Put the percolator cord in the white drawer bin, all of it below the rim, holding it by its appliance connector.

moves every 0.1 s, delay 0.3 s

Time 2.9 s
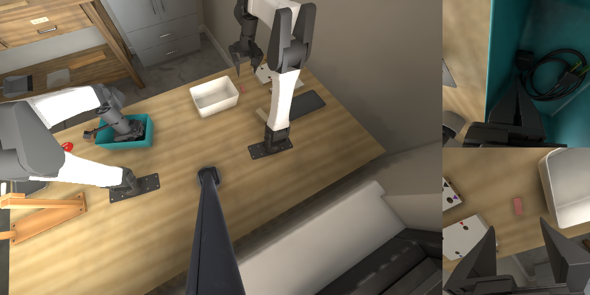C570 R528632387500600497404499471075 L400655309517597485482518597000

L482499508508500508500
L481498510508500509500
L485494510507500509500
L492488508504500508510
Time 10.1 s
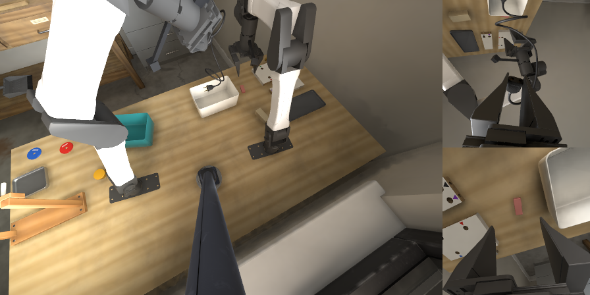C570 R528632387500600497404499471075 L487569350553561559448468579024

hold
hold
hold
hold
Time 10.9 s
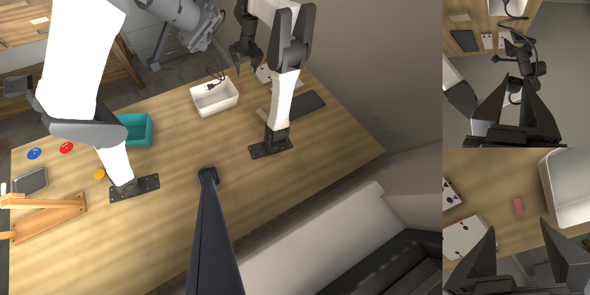C570 R528632387500600497404499471075 L487569350553561559448468579024

L501514500495500504500
L499530500490500507500
L500551500485500511500
L499564500482499514500
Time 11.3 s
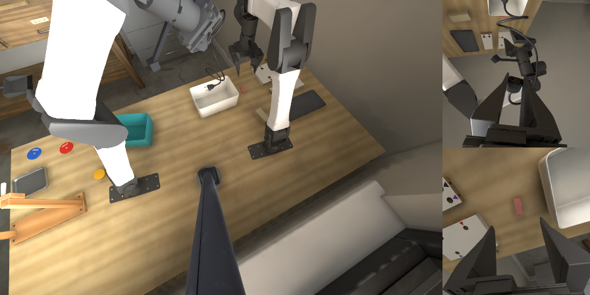C570 R528632387500600497404499471075 L487569350553561559448468579024

L500570503481495515500
L501568506481490513500
L503559508483482507500
L505549511486474502500
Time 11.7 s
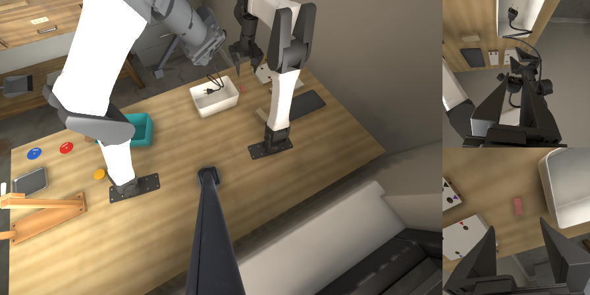C570 R528632387500600497404499471075 L487584349544576548452475584024

L510537514489466495500
L514530517492460490500
L515527519492456487500
L517525522492454486500
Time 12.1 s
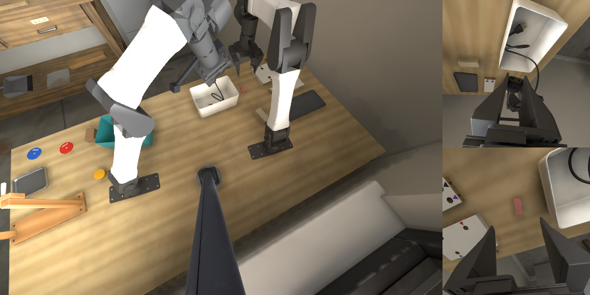C570 R528632387500600497404499471075 L489607351528589536438488578024

L517528522489455484500
L515533519486456484500
L511534516485456485500
L510535516486457488500
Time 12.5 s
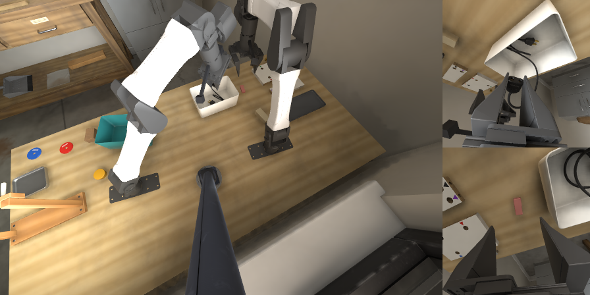C570 R528632387500600497404499471075 L496616357522589539406509534024

L510534516492460493500
L508536515498464500500
L502540515503471507500
L499543511506478512500
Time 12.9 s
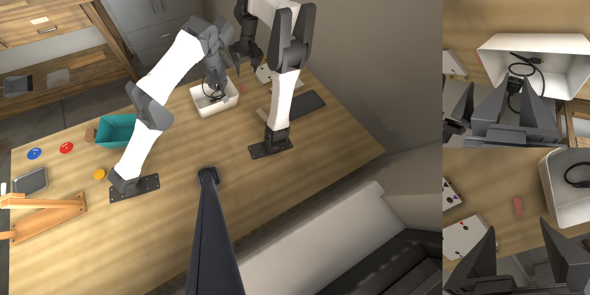C570 R528632387500600497404499471075 L501627362519592535407528477024

L500541507505486512500
L500536505503492509500
L499527505501496505500
L498516505500498503500
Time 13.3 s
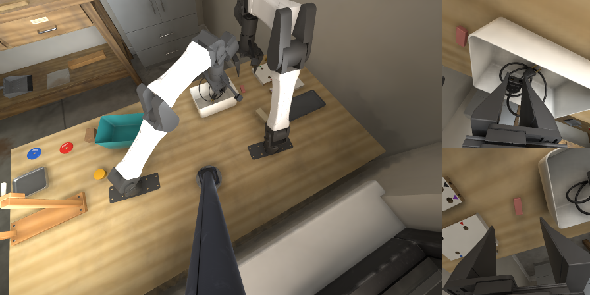C570 R528632387500600497404499471075 L502639368500591541422526442024

hold
L500512500
hold
hold
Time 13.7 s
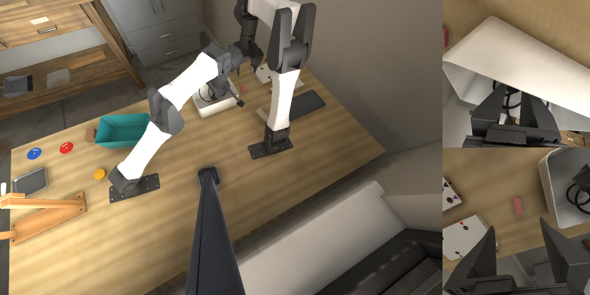C570 R528632387500600497404499471075 L501646370490589544425522438024

L498507499499499501500
L498507499498500501500
L500503494495504499500
L501498490492509496500
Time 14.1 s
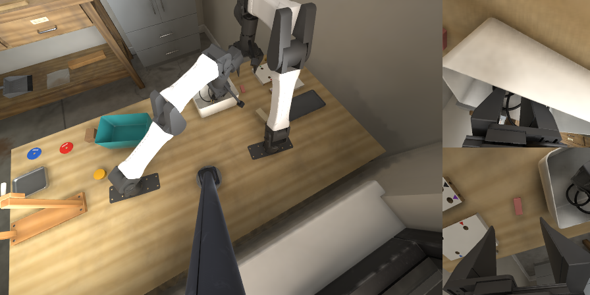C570 R528632387500600497404499471075 L501647370490589543425522438024

L502501488489513494500
L501502487487515492500
L501504487487515492500
L500507487487513494500
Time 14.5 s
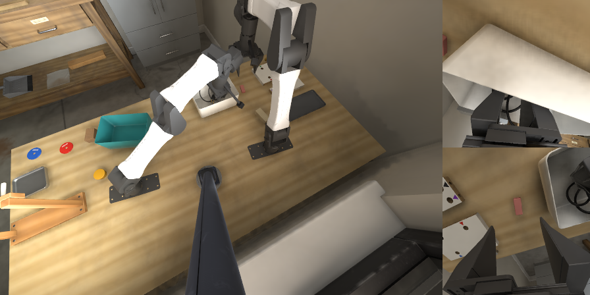C570 R528632387500600497404499471075 L502648369493592540422520441024

L500505490491509495500
L499511493493505498500
L497514494494503500500
hold
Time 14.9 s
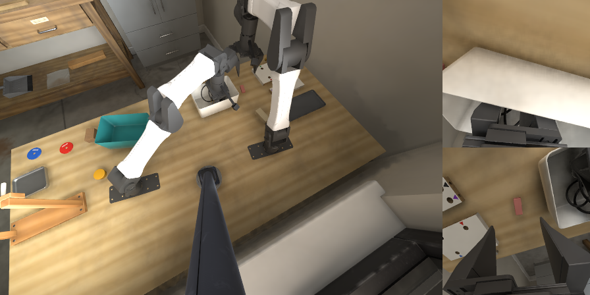C570 R528632387500600497404499471075 L502651363506597524413517453024

hold
hold
L496495500499503500500
L493485500501506500500
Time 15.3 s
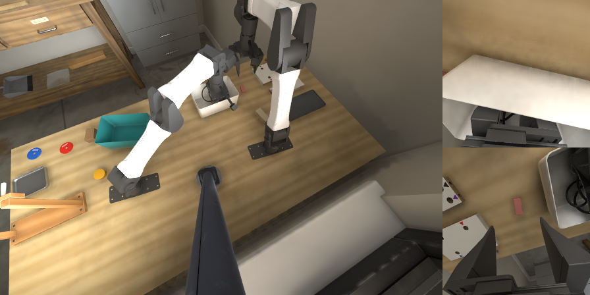C570 R528632387500600497404499471075 L503653362510598518412517457024

L488479498501510501500
L484476496501514501500
L480473497502521501500
L478476498502528501500
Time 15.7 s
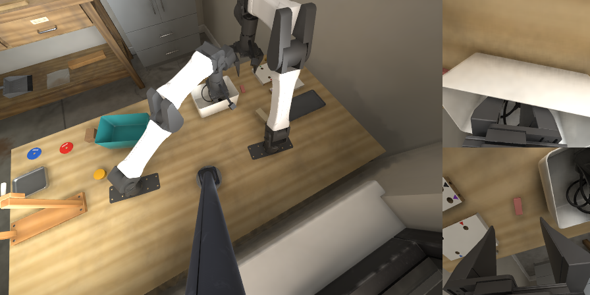C570 R528632387500600497404499471075 L502649362511597520409518462024

L474481496501535501500
L472485493499540501500
L471490490497541501500
L471496487496541502500
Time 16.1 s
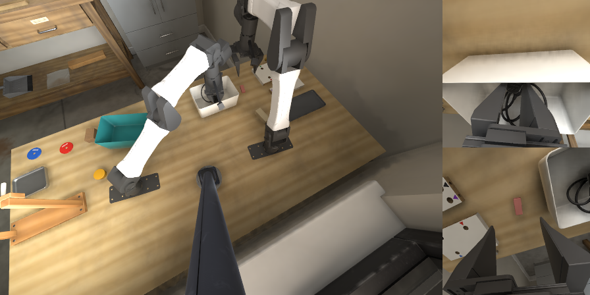C570 R528632387500600497404499471075 L497645361513598517402516485024

L473502486496542502500
L475507487496542502500
L480507492498541499500
L482506493500538498500
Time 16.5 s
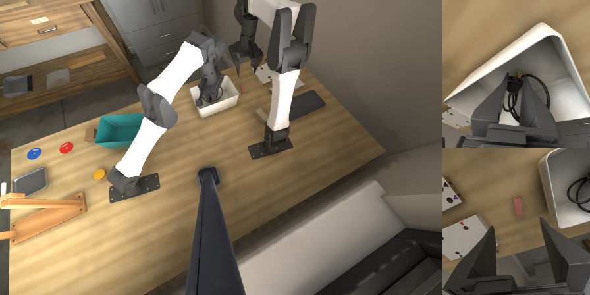C570 R528632387500600497404499471075 L488645360521598508411515544024

L487504495501530497500
L493500499502521496500
hold
L498496501501504498500
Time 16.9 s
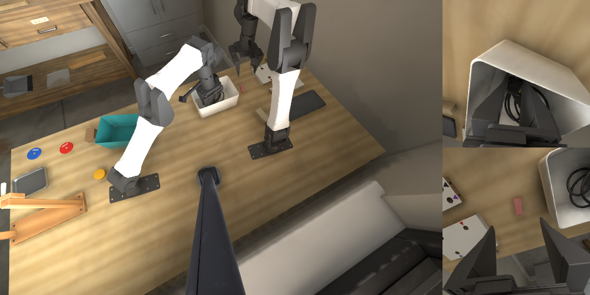C570 R528632387500600497404499471075 L481652356519598493444517581024

hold
L498496500
hold
hold
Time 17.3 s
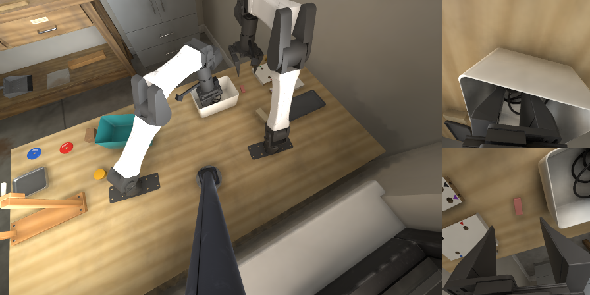C570 R528632387500600497404499471075 L480652357521597492456517588024

hold
L499493502501500499512
hold
hold
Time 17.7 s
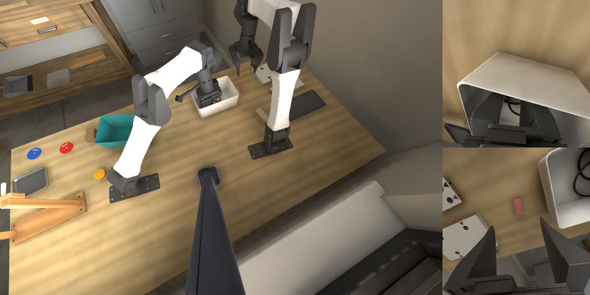C570 R528632387500600497404499471075 L480653356521597491456517588024

hold
L500493503
L500489503501500500500
L499481502502500500500
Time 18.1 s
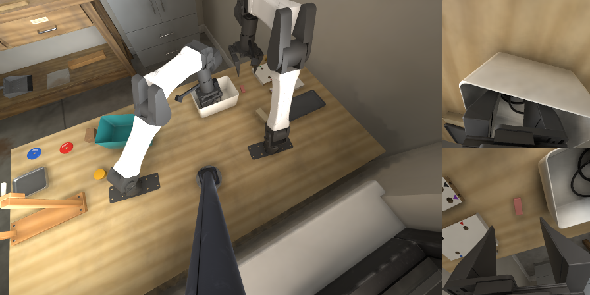C570 R528632387500600497404499471075 L480652356520598491456517588036

L499462503507499500500
L499447502512498499500
L499433502517497499500
L499427498520497499500
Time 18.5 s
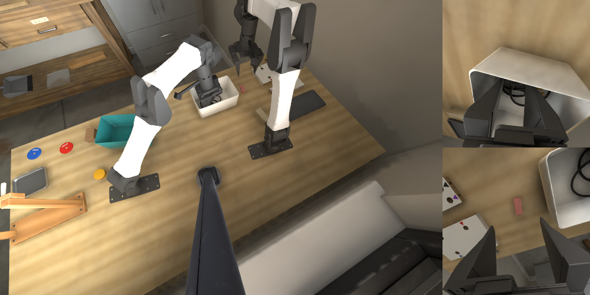C570 R528632387500600497404499471075 L481647356521598493457515589036

L499435495519498498500
L499448494514498498500
L499468496509499498500
hold
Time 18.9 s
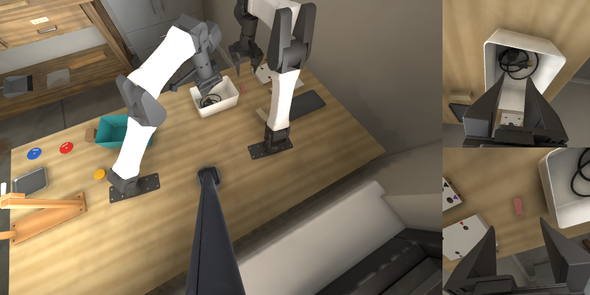C570 R528632387500600497404499471075 L480628359521597514453497588036

hold
L501495499
hold
hold
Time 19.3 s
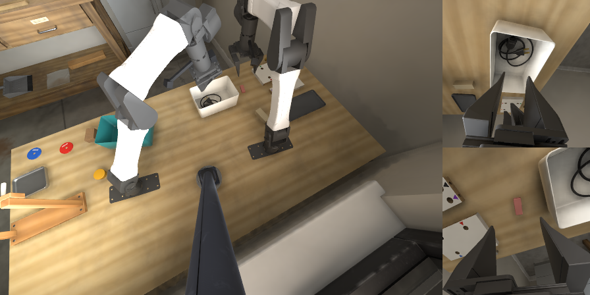C570 R528632387500600497404499471075 L480619358523595523453490588036

hold
hold
hold
hold
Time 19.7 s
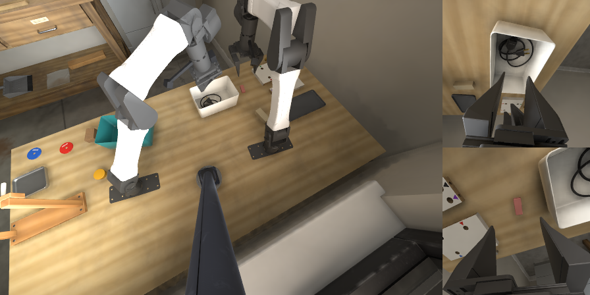C570 R528632387500600497404499471075 L480619358523595523453490588036

hold
hold
hold
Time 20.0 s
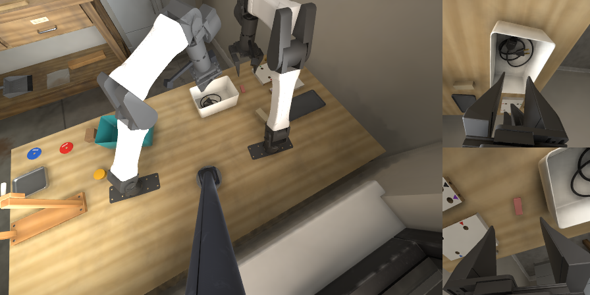C570 R528632387500600497404499471075 L480619358523595523453490588036

hold
hold
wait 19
L501494500
done
